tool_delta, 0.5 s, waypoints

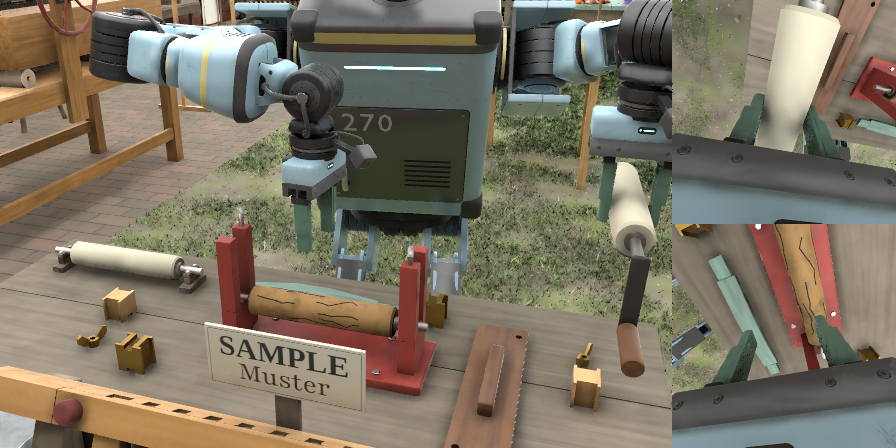R -34 404 907, 0 100 -1, -42 -1 -91, 66. L 343 310 745, -2 100 0, -96 -2 29, 44. Base. Camera 581, -1 39 92, 100 1 0

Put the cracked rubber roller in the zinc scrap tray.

R498503501500500500500 L503502498500499500490 B537471560
